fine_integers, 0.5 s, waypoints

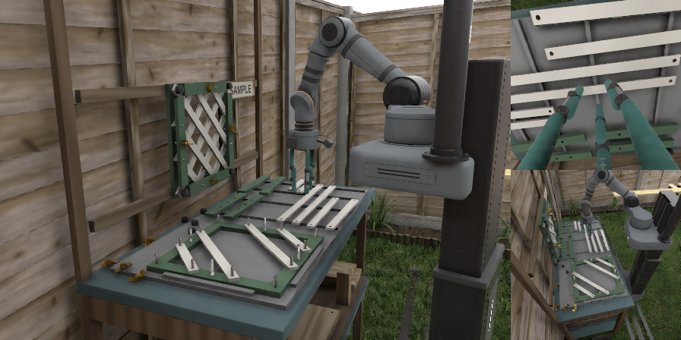R 462 -159 84, 0 0 -100, -74 67 1, 51. Base. Camera -267 1095 476, 58 -78 -22, -80 -60 -1
46241,-15854,8411,12727,-28693,-99,5132,0,0,0

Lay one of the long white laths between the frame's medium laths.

47836,-20988,6620,11434,-29225,48,5134,2,-4,2
